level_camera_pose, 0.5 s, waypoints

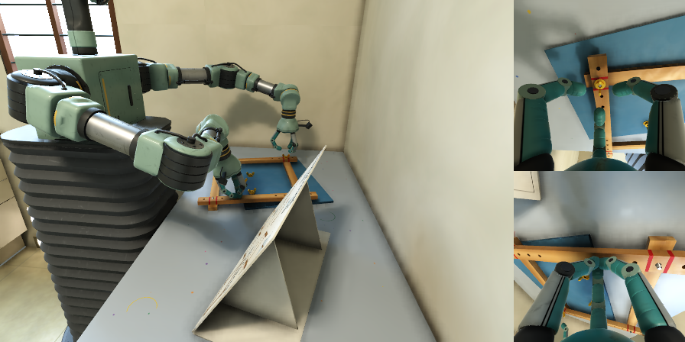R -59 456 838, 28 95 14, -83 17 53, 0, tips 0 -7 146, 3 3 145, -7 1 146. L 137 428 1197, 0 100 1, 47 1 -88, 42, tips 0 29 132, 26 -15 133, -25 -14 132. Base. Camera 500, 1 41 91, 100 -1 0
R485614460528595514417517553000t500500500i500500500m500500500 L534607549500600501547501412042t500500500i500500500m500500500 B500500500

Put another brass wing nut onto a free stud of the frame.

R485615459528595513417517553032t500523484i473484476m531485474 L534606549500600501547501412042t500500499
